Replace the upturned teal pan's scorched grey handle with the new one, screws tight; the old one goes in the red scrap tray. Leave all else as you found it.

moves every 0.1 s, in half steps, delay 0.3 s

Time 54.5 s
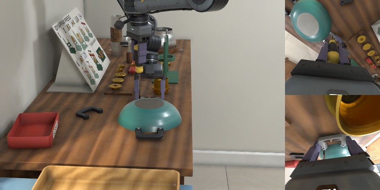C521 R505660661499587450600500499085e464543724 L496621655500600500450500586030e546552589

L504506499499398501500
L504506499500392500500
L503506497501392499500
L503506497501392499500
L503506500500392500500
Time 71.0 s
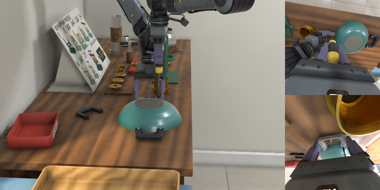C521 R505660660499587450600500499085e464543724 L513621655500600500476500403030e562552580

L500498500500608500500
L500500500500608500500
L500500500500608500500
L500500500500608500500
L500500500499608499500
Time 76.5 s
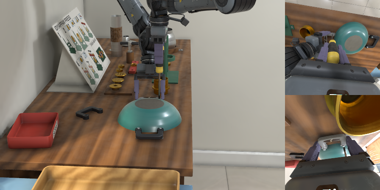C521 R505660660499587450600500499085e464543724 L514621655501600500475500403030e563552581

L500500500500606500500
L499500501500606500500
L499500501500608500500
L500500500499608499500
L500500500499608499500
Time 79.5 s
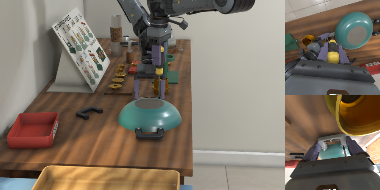C521 R505660660499587450600500499085e464543724 L513623654500600500462500407030e562552580

L503506500503392500500
L503506500501392499500
L503506500503392500500
L503506500503392500500
L501506501503390500500
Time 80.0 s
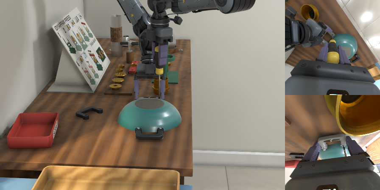C521 R505660660499587450600500499085e464543724 L514623654500600500558500419030e563552585

L501506501501390501500
L501506501501392501500
L501504501501402501500
L503498500499454501500
L501490499499514501500
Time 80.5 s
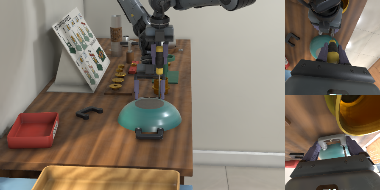C521 R505660660499587450600500499085e464543724 L514623654500600500600500507030e568551598

L499490499500562500500e462516442
L499496499500594500500e457516425
L500500497499606499500
L501500501501608499500
L501500501501608499500
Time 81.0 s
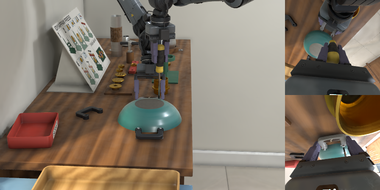C521 R505660661499587450600500499085e464543724 L514621655499600500597501526030e569551600

L500498500501608499500
L499498499501606499500
L500500500500606500500
L500500500500608500500
L500500500501608499500
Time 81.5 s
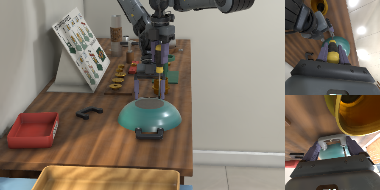C521 R505660660499587450600500499085e464543724 L514621655500600500571500430030e564552587

L500500500501606499500
L501498501500608500500
L500498500500608500500
L497500500501608499500
L499500501501608499500
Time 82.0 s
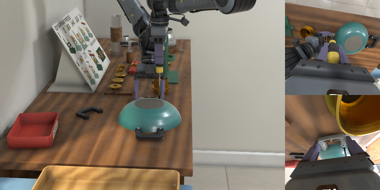C521 R505660660499587450600500499085e464543724 L514621655501600500476500403030e563552581

L501500501500606500500
L500500500500608500500
L499500499500608500500
L499500501500608500500
L499500501500608500500
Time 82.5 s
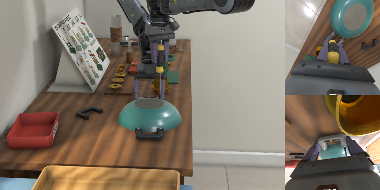C521 R505660660499587450600500499085e464543724 L514621655501600500404500472030e561552579

L500500500501606499500
L500500500501598499500
L500500500500562500500
hold
hold
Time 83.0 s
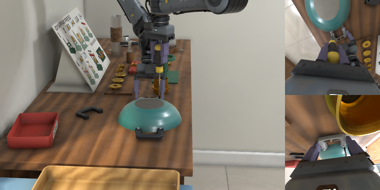C521 R505660660499587450600500499085e464543724 L514621655500600500427500569030e557552580

L499500499500500500500
L496502498500502500500
L496506498500516500500
L500510500500520500500
L500508500500476500500
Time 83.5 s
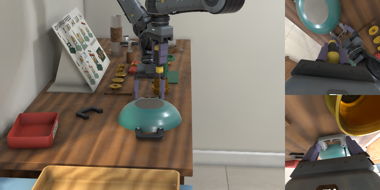C521 R505660660499587450600500499085e464543724 L514621655500600500449500586030e555552581

L500504497500422500500
L503504497500398500500
L501504499501394499500
L501504499501392499500
L503504500501392499500
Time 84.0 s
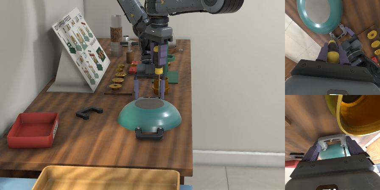C521 R505660660499587450600500499085e464543724 L513623654499600500434500575030e555552580

L503504500501392499500
L503504500500392500500
L503504500500392500500
L501504499503392500500
L503504500501392501500
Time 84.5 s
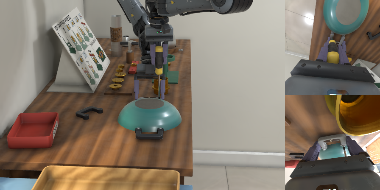C521 R505660660499587450600500499085e464543724 L513623654501600500401500484030e561552579

L501504501500392500500
L500504500501392499500
L500504500503390500500
L501504501501392501500
L501504501500392500500
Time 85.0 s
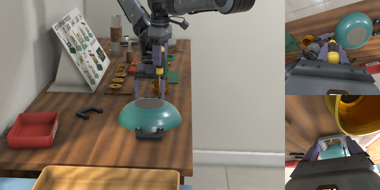C521 R505660660499587450600500499085e464543724 L514623654500600500462500408030e563552581

L500504500503392500500
L500504500503392500500e523498544
L500504503501392501500
L500504503501392501500
L499504501501392501500
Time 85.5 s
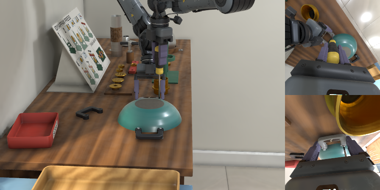C521 R505660660499587450600500499085e464543724 L514622654500600500559500419030e564552586

L499504501501392501500
L499504501503392503500
L500502500503402503500e552478564
L501496499500452503500
L501488499499514501500
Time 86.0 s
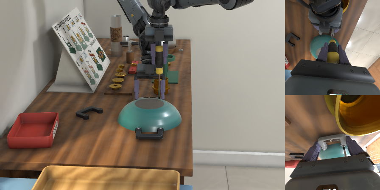C521 R505660660499587450600500499085e464543724 L513622655501600499600499507030e568551601

L499488499500562500500e462516445
L497496500501594499500e447520410
L500502497499606499500
L503500497500608500500
L503498503501608499500
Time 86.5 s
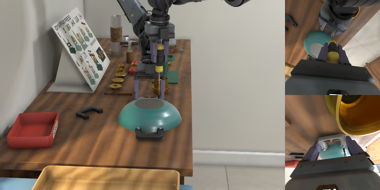C521 R505660661499587450600500499085e464543724 L513621655499600500597501526030e570550604

L500500500501608499500
L499500499501610499500
L500498500501608499500
L500500500500608500500
L500500500500606500500
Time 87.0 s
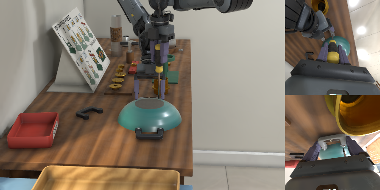C521 R505660660499587450600500499085e464543724 L513621655500600500572500430030e563552587

L500500500500606500500
L500500500501608499500
L500500500501608499500
L500498500500608500500
L500498500500608500500
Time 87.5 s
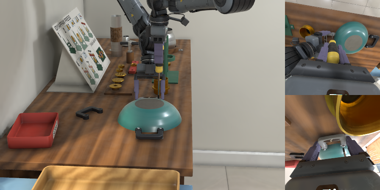C521 R505660660499587450600500499085e464543724 L513621655500600500476500403030e562552581

L499500499500608500500
L500500500500608500500
L497500500500608500500
L499500501500606500500
L500500500500606500500
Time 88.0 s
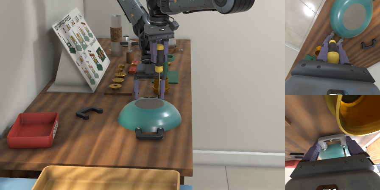C521 R505660660499587450600500499085e464543724 L513621654500600500404500472030e561552579

L500500500499608499500
L500500500500600497500
L500500500501562499500
L501500499500520500500
hold
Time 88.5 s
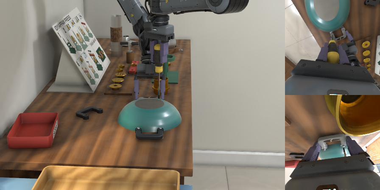C521 R505660660499587450600500499085e464543724 L513621654500600499428500569030e557552580

hold
L499506501500516500500
L500514500501522501500
L499510499501476501500
L500504497500422500500
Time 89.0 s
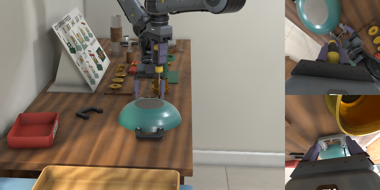C521 R505660660499587450600500499085e464543724 L513621654500600500449500586030e556552581

L504504499500398500500
L504504499501392499500
L503504500501392499500
L503504500501392499500
L503504500501392499500
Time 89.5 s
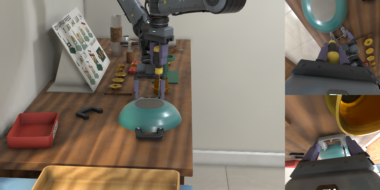C521 R505660660499587450600500499085e464543724 L513623654499600500420500561030e556552579

L503504500501392501500
L503504503501392501500
L501504501501392499500
L501504501501392499500
L501504501501392501500
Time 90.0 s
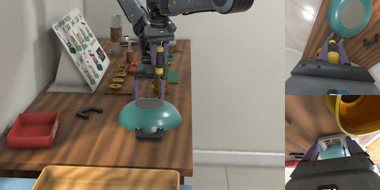C521 R505660660499587450600500499085e464543724 L514622654500600499407499464030e561552579

L501504501501392501500
L499504501501392499500
L499504501501392499500
L500504500501392501500
L500504500501392501500e516500537
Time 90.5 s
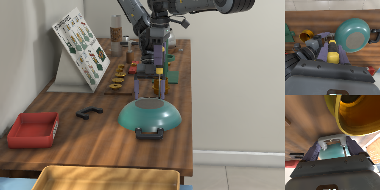C521 R505660660499587450600500499085e464543724 L514622654500600499482499402030e563552582

L500504500501392501500
L500504503501392501500
L499504501503392500500
L499504501503392500500
L501504501501392501500
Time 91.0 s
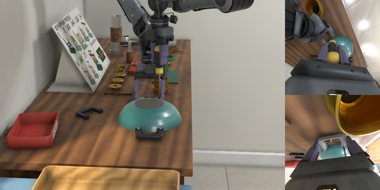C521 R505660660499587450600500499085e464543724 L514622655500600499574499433030e564552590

L501504501500392503500e552480569
L500502500500402503500
L499496499501452501500
L499490499501512501500
L497488500501562501500e463520444
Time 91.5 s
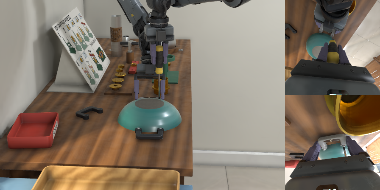C521 R505660660499587450600500499085e464543724 L513622655501600500596499527030e571550606

L500494500500594500500e442526407
L502500496499608499500
L503500497499610499500
L503500503501608499500
L501500499501608499500
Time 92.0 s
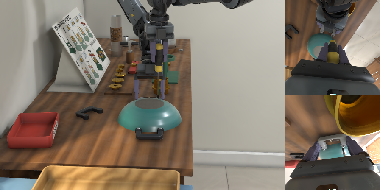C521 R505660661499587450600500499085e464543724 L513621655499600500600501507030e567552599

L500500497501608499500
L499500499500608500500
L500500500500608500500
L499498501501606499500
L500500500501606499500
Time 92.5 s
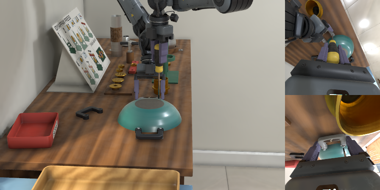C521 R505660660499587450600500499085e464543724 L513621654500600500555500417030e563552586

L500500500500608500500
L499500499501608501500
L499500499501608499500
L501500499500608500500
L501498501500608500500
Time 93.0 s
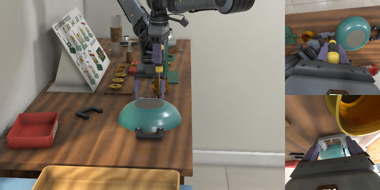C521 R505660660499587450600500499085e464543724 L513621655500600499456499410030e562552581

L500500500500606500500
L499500501500608500500
L497500500500608500500
L499500499500608500500
L501500499500608500500
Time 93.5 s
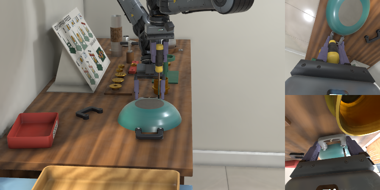C521 R505660660499587450600500499085e464543724 L513621654500600500400500492030e561552579

L500500500499600499500
L499500501499560499500
L500498500500520500500
hold
hold
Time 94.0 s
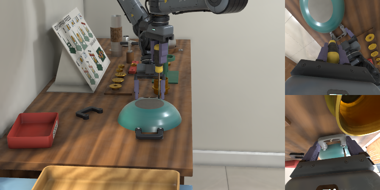C521 R505660660499587450600500499085e464543724 L513621654500600500442500581030e557552580

L501504501
L501506501500502497500
L501508501501516499500
L501512501500520500500
L499510499500474500500
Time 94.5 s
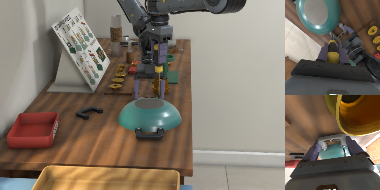C521 R505660660499587450600500499085e464543724 L513621654500600500449500586030e556552580

L501506499500422500500
L504506499500398500500
L501506499501392499500
L501506499501392499500
L503506500501392499500
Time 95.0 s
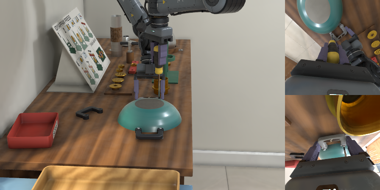C521 R505660660499587450600500499085e464543724 L513622654499600500434500575030e556552580

L503506500503392500500
L503506500503392500500
L500506500501392499500
L501506501500392500500
L501506501500392500500
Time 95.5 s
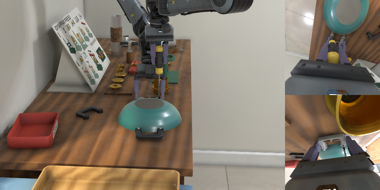C521 R505660660499587450600500499085e464543724 L513622654500600500401500483030e561552579

L500506500503392500500
L500506500503392500500
L501506499501392501500
L500506500500392500500
L500506500501392499500
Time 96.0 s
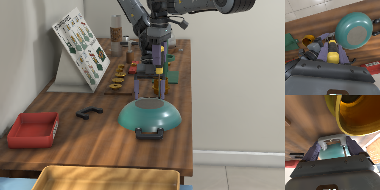C521 R505660660499587450600500499085e464543724 L514622654500600500462500407030e563552581

L500506500503392500500e519500543
L501506499503392500500
L501506501501392501500
L501506501501392501500
L500506500503392500500
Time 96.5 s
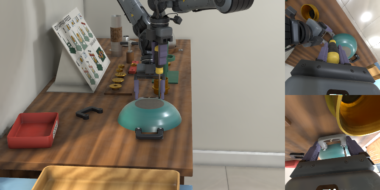C521 R505660660499587450600500499085e464543724 L514622654500600499559499419030e563552588

L500506500501392501500
L501506501501392501500
L501504501501402501500e546476563
L501498499499452501500
L500490497500512500500
